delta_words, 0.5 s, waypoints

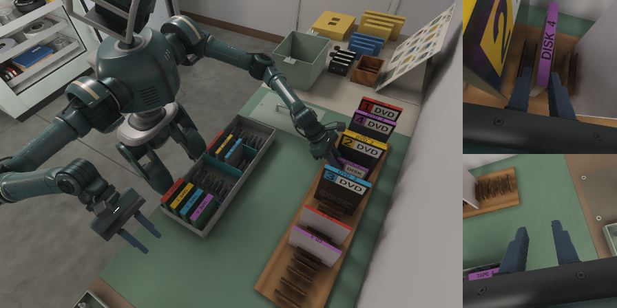R -229 599 218, 58 71 -41, -57 0 -82, 31. L 320 800 549, 59 70 -39, -55 0 -83, 22. Base. Camera 892, -6 79 61, 100 7 0

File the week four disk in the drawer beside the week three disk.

R right 0 L up 1 tipaway 0 close 22 B500500500
